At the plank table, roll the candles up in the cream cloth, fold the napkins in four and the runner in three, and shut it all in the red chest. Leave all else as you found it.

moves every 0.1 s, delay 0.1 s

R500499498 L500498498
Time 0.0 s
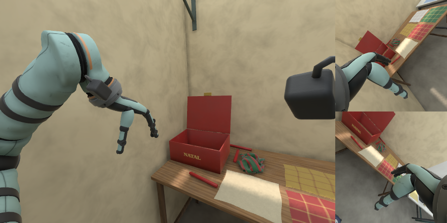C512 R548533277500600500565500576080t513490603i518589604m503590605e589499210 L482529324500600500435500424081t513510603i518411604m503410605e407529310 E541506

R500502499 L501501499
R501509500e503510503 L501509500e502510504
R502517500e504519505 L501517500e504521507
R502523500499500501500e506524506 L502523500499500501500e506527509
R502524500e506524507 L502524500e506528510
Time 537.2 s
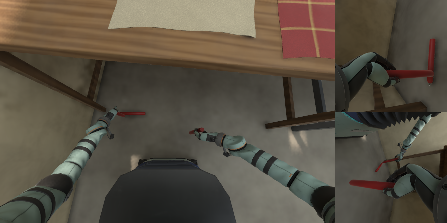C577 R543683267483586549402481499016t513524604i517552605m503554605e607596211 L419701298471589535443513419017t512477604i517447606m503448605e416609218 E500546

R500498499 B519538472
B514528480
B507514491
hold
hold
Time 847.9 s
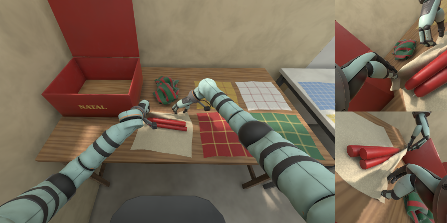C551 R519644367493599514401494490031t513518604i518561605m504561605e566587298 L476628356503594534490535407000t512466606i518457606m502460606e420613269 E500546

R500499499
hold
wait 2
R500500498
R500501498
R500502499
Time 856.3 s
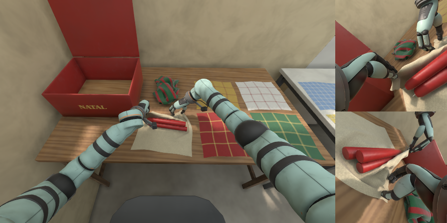C551 R515644366494599513401496487033t513516604i518562605m504562606e563587299 L476628356503594535490535407000t512466606i518457606m502460606e420613269 E500546

R500503499
hold
hold
Rt500501501
hold
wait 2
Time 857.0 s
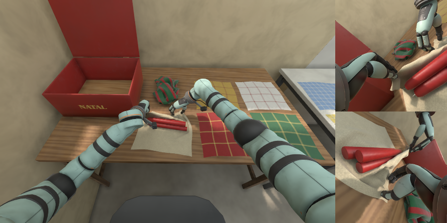C551 R515644366495599513401497487033t513516605i518562605m504562606e562586300 L476628357503594535490535407000t512466606i518457606m502460606e420613269 E500546

Rt500501500m500499500
Rt500507500i500494500m500493500
R500502498t500512500i500489500m500489500
Rt500508499i500497500m500498499
Rt502519495i500490498m500495498
R500502498t504528489i499485494m500492496
Rt504526490i499484494m500490497
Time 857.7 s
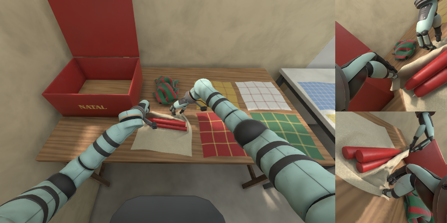C551 R515645366495599513401496487012t513528603i518553604m504554604e562587299 L476628356503594534490535407000t512466606i518457606m502460606e420613269 E500546

Rt502515493
Ri500490497
R500500498t502513494m500495498
R500501499t502513495m500495499
R500502499t501511496i500491497
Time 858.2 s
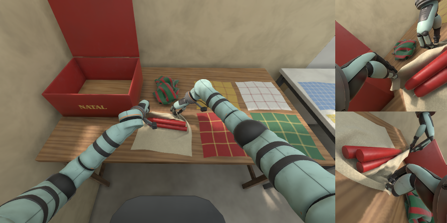C551 R515645366494599513401496487000t514537601i517548603m503549603e562587299 L476628356503594535490535407000t512466606i518457606m502460606e420613269 E500546

Rt501509497i500492497m500496499
Rt500506498i500494498m500497499
Rt500503500i500496500m500498500
Rt500500501i500498500m500499500
R501503498t500499501i500500501
Rt500498501
Rt500498501i500502501
Rt500501500i500501500
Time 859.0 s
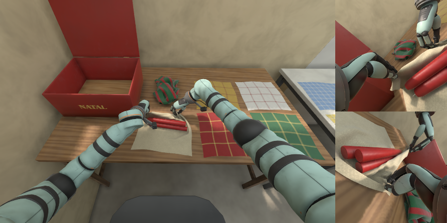C551 R515645366494599513401495487000t513535603i517547604m503548604e562586299 L476628356503594535490535407000t512466606i518457606m502460606e420613269 E500546

Rt501508497i500495498m500496499
R502502498t502517492i500489495m501493497
R501502498t503520490i500487494
Rm501493497
hold
Ri498488495
R502503498
hold
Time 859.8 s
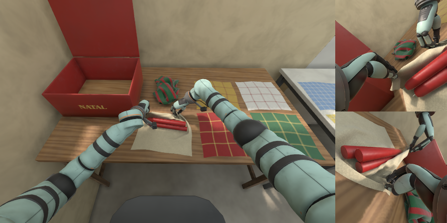C551 R515645366494599513401495487000t514536602i520546603m504547605e562586299 L476628356503594535490535407000t512466606i518457606m502460606e420613269 E500546

hold
R501502498t502520490i497487495m500493496
hold
hold
Rm500493497
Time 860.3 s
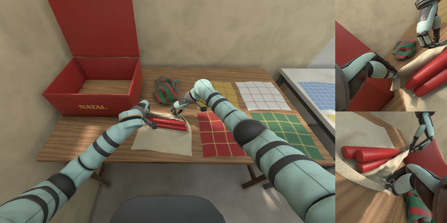C551 R515645366494599513401495487000t513535602i517546604m504546604e562587299 L476628356503594535490535407000t512466606i518457606m502460606e420613269 E500546

hold
hold
R502499499501501498500i500487494m500492496
R503496498501503497500t503521490
R503492498501503498500
R503489497501503498500t501514494i497491497m500494498
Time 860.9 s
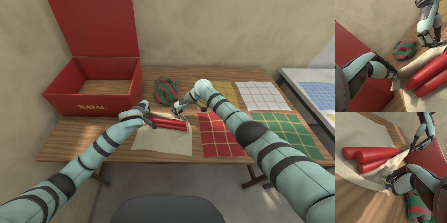C551 R516644365497599514401498490000t514536603i521545604m504546605e565588297 L476628356503594534490535407000t512466606i518457606m502460606e420612268 E500546

R503488495500504498500t500507498i496496499m500497499
R503488494500505499500
R503488495500505500500t501508497i498495498m500496498
R504488495500505500500t501510496i499493497m500495498
R503489493500505500500t501508497i499494498m500496498
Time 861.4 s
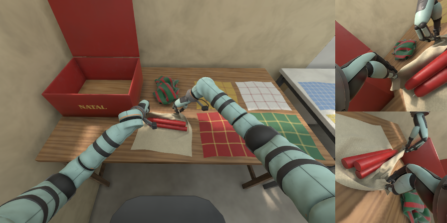C551 R517638363501599515400501499000t513536603i518546605m503546605e573590295 L476628356503594534490535407000t512466606i518457606m502460606e420612269 E500546

R503490492500504500500t501510496i499493497
R502491491500504500500t502512495i499491496m501495497
R501491491500505501500t502515494i500490496m501494498
R501491490500505501500t503517492i500488495m501493497
R501492489500505500500t503519491i499487494m501492496
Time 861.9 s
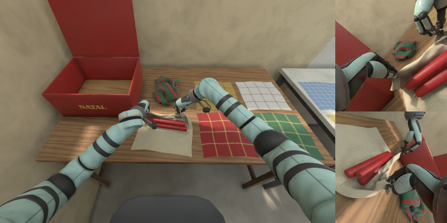C551 R518633359501599515400500508000t513536603i518546605m504546605e579592292 L476628356503594534490535407000t512466606i518457606m502460606e420613269 E500546

R500493488500504500500t503522489i498485493m500491495
R500494487501503500500
R500495486502503500500
R500496486502503500500i500484493
R499497489
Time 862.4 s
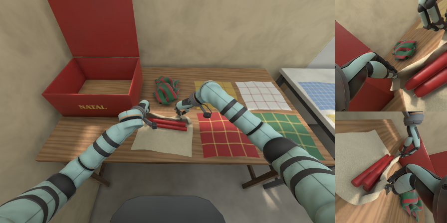C551 R518631352503598518401500515000t512536603i516546605m502545605e585595287 L476628356503594534490535407000t512466606i518457606m502460606e420613269 E500546

R500498492501501500500
R500498495t503516493i501488495m502494497
Rt503508497i502493497m502496498
hold
Rt502509497
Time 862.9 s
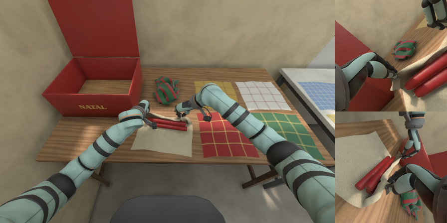C551 R518630350503598518401500516000t512536603i517546605m503546605e587596286 L476628356503594534490535407000t512466606i518457606m502460606e420612269 E500546

hold
hold
R500498500
hold
hold
R499499499
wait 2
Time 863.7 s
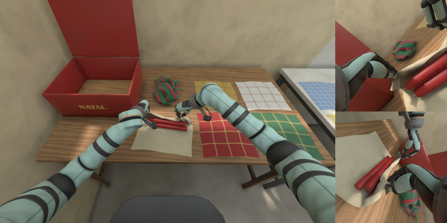C551 R518630351503598518401500516000t513536603i518547605m503546605e586596286 L476628356503594534490535407000t512466606i518457606m502460606e420613269 E500546

R502497498
R503495498 L499498498
R504494497 L499498497501501499500
R505493496
R505493496501500499500 L499498498
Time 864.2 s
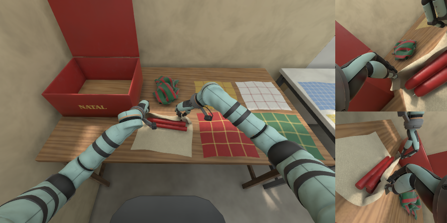C551 R519629350503598518401500516000t513536603i518547605m503546605e588595286 L476628356504594535489535407000t512466606i518457606m502460606e419613268 E500546

R505493496 L499497497
R503494497
R502496498
hold
hold
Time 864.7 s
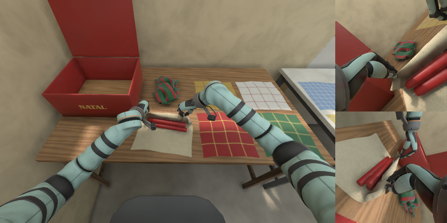C551 R521627349504598519401501516000t513536603i518547605m503546605e590594285 L476628355504594535489535407000t512466606i518457606m502460606e419613268 E500546

hold
R500499497503500500500 L500499497502500500500
R500501495506500500500 L500500495505499500500
R500502494508500499500 L499501494506499499500
R499502493509500499500 L499501493507500499500
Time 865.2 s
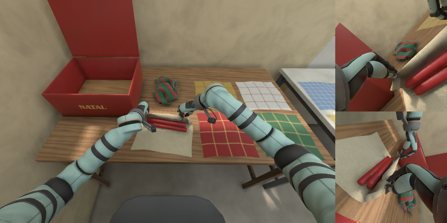C551 R522627348505596527401500516000t513536603i518547605m503546605e592596282 L476628354505591540490541409000t512466606i518457606m502460606e418614265 E500546

R498503492510500499500 L499501493508500500500
R499504491511500498500 L499501494508500499500
R499504491510500498500 L499502494507500499500
R499503492510500499500 L499502493507500499500
R499503492510500499500 L499502493508500499500
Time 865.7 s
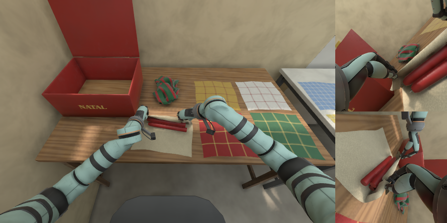C551 R521630344507589545401500516000t513536603i518547605m503546605e593602274 L475630351506585553491553416000t512466606i518457606m502460606e416616258 E500546

R498504492510500498500 L499502494508500499500
R498504492509500498500 L499503494507500499500
R499504493509500499500 L499503494507500499500
R499505493510500499500 L500502495508500500500
R499505493510500498500 L500503495508500500500
